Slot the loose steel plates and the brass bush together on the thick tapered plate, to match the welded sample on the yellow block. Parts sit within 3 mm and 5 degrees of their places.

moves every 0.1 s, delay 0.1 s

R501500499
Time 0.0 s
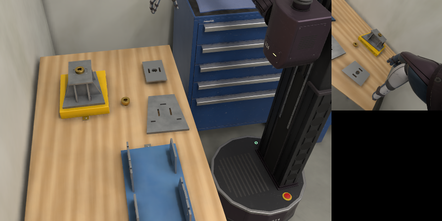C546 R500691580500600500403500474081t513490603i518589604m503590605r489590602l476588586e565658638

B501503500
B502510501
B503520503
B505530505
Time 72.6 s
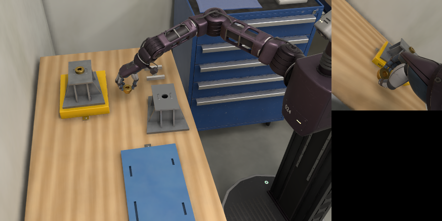C546 R465736514492600498401492487027t513520604i518560605m503559605r489554602l477556592e549688554

R547485484498499506500t500519495m501493498
R550492484498499506500
R549496484498500507500
R545499485499500506500
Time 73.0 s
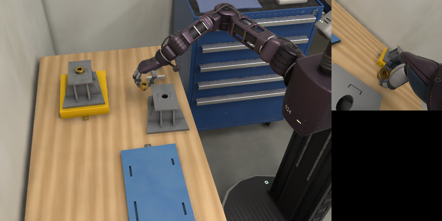C546 R483729508482598495403481486027t512519604i518560605m503559605r489554602l477556592e559689564

R539501486499499504500
R528505489499499502500
R517508493500500501500
R508506496500500500500
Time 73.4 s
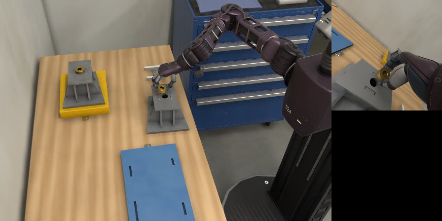C546 R500729503474596493405473487027t511519604i518560605m504559605r489554602l477556592e566692569

R503502498
Rt503520495i499488497
hold
hold
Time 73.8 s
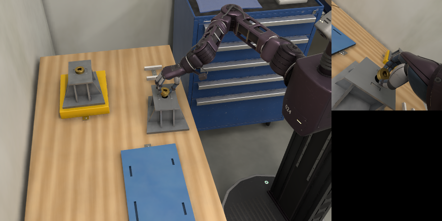C546 R501730502474596493405473487027t511519604i518560605m504559605r489554602l477556592e566693569

hold
hold
R500500499
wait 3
R502503500
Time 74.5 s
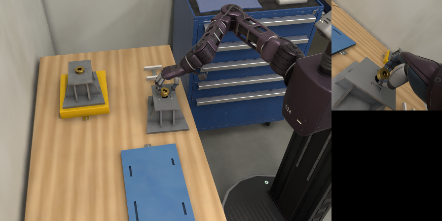C546 R501731502474596493405473487027t512519605i518560605m504559605r489554602l477556592e566693569

R503506500499500500500
R504505500
R505502500500500499500
R501500499501500493500
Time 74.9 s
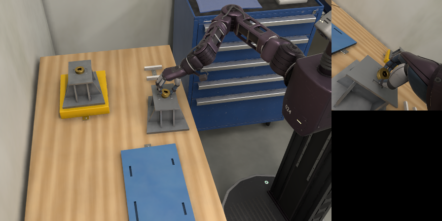C546 R502733503474596492404474487027t512519605i518560605m504559605r489554602l477556592e567693570

R497500498502500486500
R494500498503500482500
R494501498502500483500
R497500498501500490500
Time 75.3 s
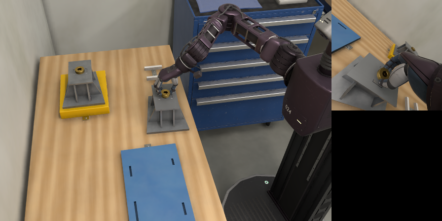C546 R501733503497600496401496486027t512520605i518560605m504559605r489554602l477556592e561690566

hold
hold
R500499499500500500500
R500499499
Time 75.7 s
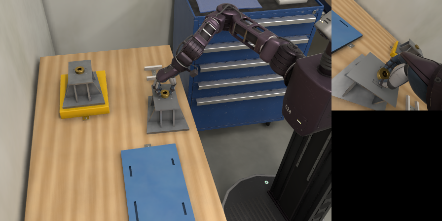C546 R500733502500600496401499486027t512519605i518560605m504559605r489554602l477556592e560690565

hold
hold
R501502499
R501505499t502515496i499490497m500495498
R501505499t501505499i500497499m500498499
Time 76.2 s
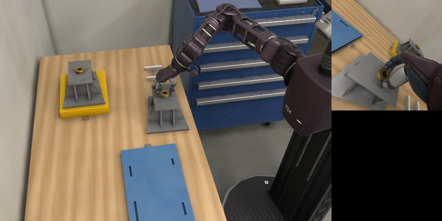C546 R500734502500600496401499486027t512519605i518560605m503559605r489554602l477556592e560690565

Rt500499500i500501500m500501500r500501500l500501500
Rt500497500i500503500m500503500r500504500l500504500
Rt500495500i500505500m500505500r500506500l500506500
Rt500484500i500516500m500516500r500517500l499519499
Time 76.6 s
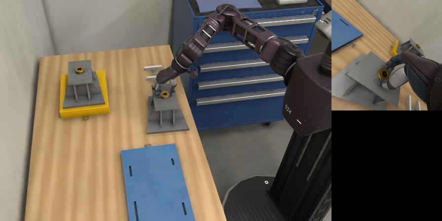C546 R500735502500600496401499486033t512517605i518562605m503561605r489557602l477558592e560690565

Rt500483500i500516500m500517500r500517501l499519499
Rr500515500l501513498
Rt500495500i500503500r500509500
Rt500499500l500503499
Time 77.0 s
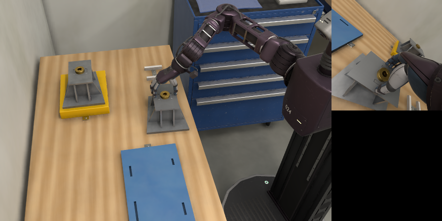C546 R500735502500600496401499486066t512500605i518579605m503578605r489575602l477577591e560690565

Rl500502500
Rl500501500
hold
Rl500501500
R500497499
R500486499e501493500
R502472500
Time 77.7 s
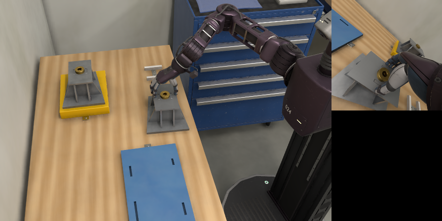C546 R500735502500600496401499486066t512500605i518578606m503579605r489579602l477579590e560690565

R511461501
R521457502
R525463502
R523475501
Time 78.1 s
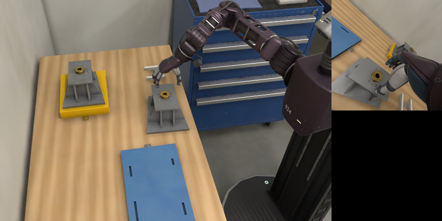C546 R504720503500600496401499486066t512500605i518578606m503579605r489579602l477579590e562687566

R514488500
R505496500
hold
hold
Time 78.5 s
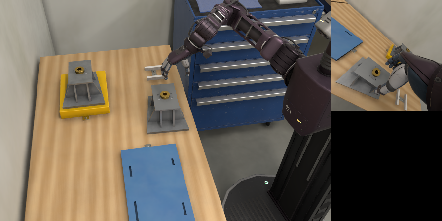C546 R510714504500600496401499486066t512500605i518578606m503579605r489579602l477579590e564686568

hold
hold
hold
hold
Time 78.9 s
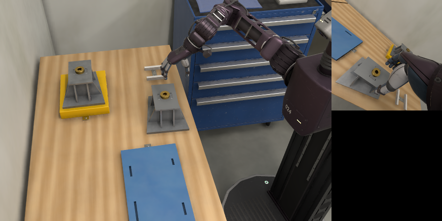C546 R510714504500600496401499486066t512500605i518578606m503579605r489579602l477579590e564686568

hold
hold
hold
hold
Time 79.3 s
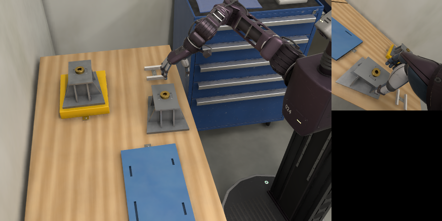C546 R510714504500600496401499486066t512500605i518578606m503579605r489579602l477579590e564686568

done
